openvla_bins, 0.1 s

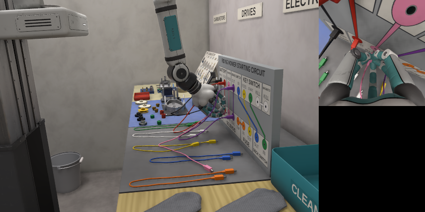R 252 21 1133, 72 59 36, -17 65 -74, 5, tips 0 -10 142, 8 -3 141, 5 7 142, -4 13 144, -12 -8 144. Base. Camera 416, -6 -97 -25

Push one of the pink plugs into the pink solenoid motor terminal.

129 127 128 128 130 129 0 128 128 128 128 128 128 128 128 128 128 128 128 128 128 128 128 128 128
